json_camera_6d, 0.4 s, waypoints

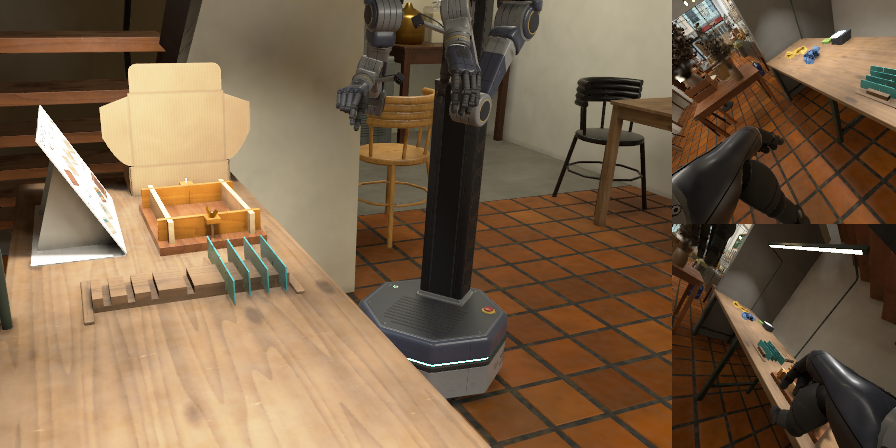R 51 -276 1814, -14 98 -16, -30 -20 -93, 15, tips 15 26 124, 15 67 125, 6 43 74, -10 40 66, -22 39 60. L 263 -283 1560, -18 93 32, -21 -35 91, 96, tips 15 12 123, 21 -106 124, 4 -106 125, -13 -107 122, -28 -104 102. Base. Camera 1328, 3 -94 -34
{"right": {"position": [0.051, -0.276, 1.814], "rotation": [0.944, 0.084, -0.318, -0.297, -0.198, -0.934], "gripper": 0.015, "thumb": [0.015, 0.026, 0.124], "index": [0.015, 0.067, 0.125], "middle": [0.006, 0.043, 0.074], "ring": [-0.010, 0.040, 0.066], "little": [-0.022, 0.039, 0.060]}, "left": {"position": [0.263, -0.283, 1.560], "rotation": [-0.960, -0.095, -0.263, -0.215, -0.352, 0.911], "gripper": 0.096, "thumb": [0.015, 0.012, 0.123], "index": [0.021, -0.106, 0.124], "middle": [0.004, -0.106, 0.125], "ring": [-0.013, -0.107, 0.122], "little": [-0.028, -0.104, 0.102]}, "base": [0.000, 0.000, 0.000]}

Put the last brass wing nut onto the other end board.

{"right": {"position": [-0.076, -0.257, 1.907], "rotation": [0.895, 0.275, -0.352, -0.358, -0.030, -0.933], "gripper": 0.015, "thumb": [0.015, 0.026, 0.124], "index": [0.015, 0.068, 0.125], "middle": [0.006, 0.043, 0.075], "ring": [-0.010, 0.041, 0.065], "little": [-0.021, 0.039, 0.059]}, "left": {"position": [0.262, -0.282, 1.560], "rotation": [-0.960, -0.095, -0.263, -0.215, -0.352, 0.911], "gripper": 0.096, "thumb": [0.015, 0.012, 0.123], "index": [0.021, -0.106, 0.124], "middle": [0.004, -0.106, 0.125], "ring": [-0.013, -0.107, 0.122], "little": [-0.028, -0.104, 0.102]}, "base": [0.000, 0.000, 0.000]}
